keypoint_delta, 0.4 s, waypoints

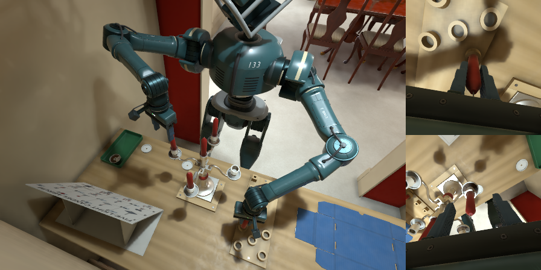R -134 600 515, 0 100 0, -74 0 68, 66. L 180 875 289, 0 100 -1, -98 0 21, 21. Base. Camera 961, 1 77 64, 100 -1 0

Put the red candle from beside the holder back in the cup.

R500500500 L500483500507500498493500502 B500500500
